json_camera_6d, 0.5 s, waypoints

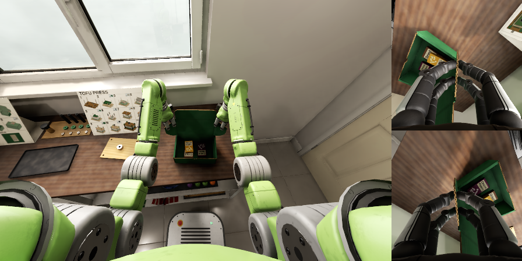R 138 -29 751, -8 52 85, -57 67 -47, 0, tips 18 -8 146, 18 5 145, -18 8 146, -18 -5 145. L -144 -29 750, 8 53 85, -56 -68 48, 0, tips 19 7 147, 18 -6 146, -18 -7 147, -18 5 145. Base. Head 0 54. Camera 796, 0 -59 -81
{"right": {"position": [0.138, -0.029, 0.751], "rotation": [0.816, 0.525, -0.241, -0.571, 0.673, -0.470], "gripper": 0.000, "thumb": [0.018, -0.008, 0.146], "index": [0.018, 0.005, 0.145], "middle": [-0.018, 0.008, 0.146], "ring": [-0.018, -0.005, 0.145]}, "left": {"position": [-0.144, -0.029, 0.750], "rotation": [-0.822, 0.517, -0.240, -0.563, -0.676, 0.476], "gripper": 0.000, "thumb": [0.019, 0.007, 0.147], "index": [0.018, -0.006, 0.146], "middle": [-0.018, -0.007, 0.147], "ring": [-0.018, 0.005, 0.145]}, "base": [0.000, 0.000, 0.000], "head": [-0.001, 0.943]}

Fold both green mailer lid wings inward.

{"right": {"position": [0.128, -0.014, 0.744], "rotation": [0.566, 0.750, -0.343, -0.822, 0.484, -0.299], "gripper": 0.000, "thumb": [0.018, 0.015, 0.133], "index": [0.018, -0.021, 0.129], "middle": [-0.018, -0.023, 0.127], "ring": [-0.018, 0.023, 0.128]}, "left": {"position": [-0.135, -0.014, 0.743], "rotation": [-0.573, 0.746, -0.340, -0.817, -0.489, 0.304], "gripper": 0.000, "thumb": [0.019, -0.018, 0.133], "index": [0.018, 0.024, 0.127], "middle": [-0.018, 0.025, 0.126], "ring": [-0.018, -0.021, 0.128]}, "base": [0.000, 0.000, 0.000], "head": [-0.002, 0.943]}
